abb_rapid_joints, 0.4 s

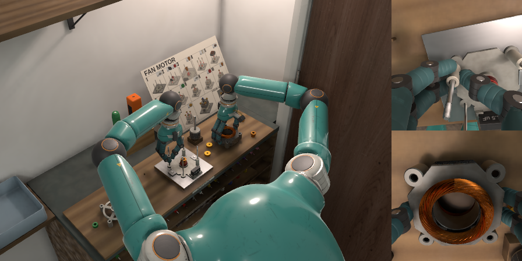R joints 100 78 -64 95 95 -92 -60, 544 -311 48, 0 -1 -100, -18 98 -1, 85, tips 0 -52 145, 12 51 147, -12 51 147. L joints 128 29 -84 72 -78 91 -23, 535 -46 75, 0 7 -100, -5 -100 -7, 0, tips 0 10 145, 12 -8 146, -12 -7 146. Torso joints 369. Base. Camera -371 440 1046, 64 -42 -64, -56 -83 -1
T_ROB_R: MoveAbsJ [100.1,78.4,-64.5,95.1,94.5,-91.9,-59.6], vmax, fine, tool0;
T_ROB_R: g_MoveTo 85.1;
T_ROB_R: Set_thumb [0.0,-51.6,145.5];
T_ROB_R: Set_index [11.5,50.6,146.6];
T_ROB_R: Set_middle [-11.5,50.5,146.5];
T_ROB_L: MoveAbsJ [128.2,28.9,-83.7,72.1,-77.9,90.7,-22.9], vmax, fine, tool0;
T_ROB_L: g_MoveTo 0.5;
T_ROB_L: Set_thumb [0.0,9.8,144.7];
T_ROB_L: Set_index [11.5,-8.2,146.2];
T_ROB_L: Set_middle [-11.5,-7.3,146.2];
Set_torso [368.9];
Set_base [0.0,0.0,0.0];

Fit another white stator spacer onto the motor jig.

T_ROB_R: MoveAbsJ [100.4,78.6,-64.3,95.2,94.7,-92.1,-59.6], vmax, fine, tool0;
T_ROB_R: g_MoveTo 70.1;
T_ROB_R: Set_thumb [0.0,-10.3,137.5];
T_ROB_R: Set_index [11.5,16.6,142.6];
T_ROB_R: Set_middle [-11.5,16.6,142.5];
T_ROB_L: MoveAbsJ [127.9,28.9,-85.8,72.9,-77.7,88.3,-22.6], vmax, fine, tool0;
T_ROB_L: g_MoveTo 13.5;
T_ROB_L: Set_thumb [0.0,16.7,145.3];
T_ROB_L: Set_index [11.5,-15.8,146.6];
T_ROB_L: Set_middle [-11.5,-15.8,146.6];
Set_torso [367.2];
